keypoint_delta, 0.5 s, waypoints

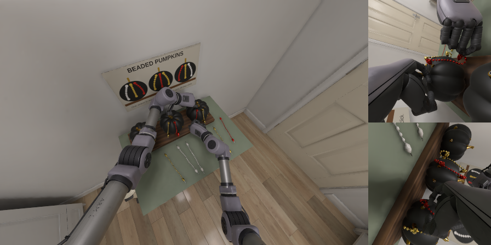R 87 676 387, 19 41 89, -98 7 18, 11, tips 15 28 108, 23 65 109, 5 43 74, -11 40 66, -27 38 59. L 32 619 488, 11 85 52, -99 7 9, 11, tips 16 -28 108, 22 -65 109, 5 -43 74, -11 -40 66, -27 -37 60. Base. Head 0 60. Camera 1592, 0 87 50, 100 0 0

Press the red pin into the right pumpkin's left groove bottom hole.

R501505514505499498496500500t500500500i500501500m500500500r500500500l500500500 L499506498496501500505500499t500500500i500499500m500500500r500500500l500500500
